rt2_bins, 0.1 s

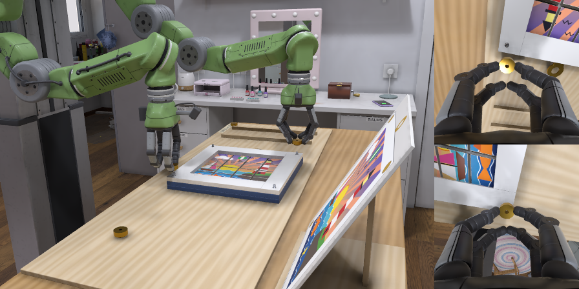R 386 -148 72, 0 0 -100, 20 -98 0, 20, tips 18 -17 147, 18 18 146, -18 6 143, -18 -6 142. L 639 146 74, 0 0 -100, -99 -16 0, 22, tips 18 19 147, 18 -19 147, -18 -8 143, -18 8 143. Base. Camera 851 -983 400, -35 89 -29, 93 36 -3

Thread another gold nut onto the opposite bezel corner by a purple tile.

0 128 128 128 128 128 128 244 128 128 128 128 128 128 128 128 128 128 128 128 129 124 127 128 127 124 242 128 128 128 128 129 128 128 128 128 128 128 128 128 128 128
